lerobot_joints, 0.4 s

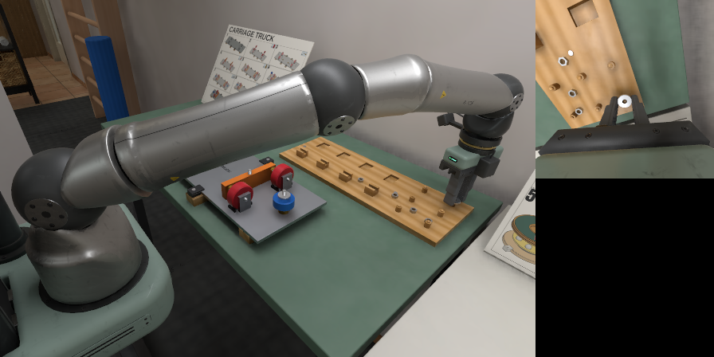R joints 34 68 34 41 -32 78 -88, 700 -277 8, 0 0 -100, 97 -24 0, 24. Torso joints 476. Base. Camera 27 -465 423, 53 65 -55, 78 -62 1
{"j1.pos": 33.7, "j2.pos": 67.5, "j3.pos": 33.9, "j4.pos": 40.6, "j5.pos": -31.8, "j6.pos": 78.1, "j7.pos": -88.1, "grip.pos": 22, "t1.pos": 475.7, "forward.pos": 0.0, "left.pos": 0.0, "turn_left.pos": 0.0}

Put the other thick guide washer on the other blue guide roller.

{"j1.pos": 33.6, "j2.pos": 66.9, "j3.pos": 33.9, "j4.pos": 40.2, "j5.pos": -31.5, "j6.pos": 78.9, "j7.pos": -88.2, "grip.pos": 14, "t1.pos": 475.7, "forward.pos": 0.0, "left.pos": 0.0, "turn_left.pos": 0.0}
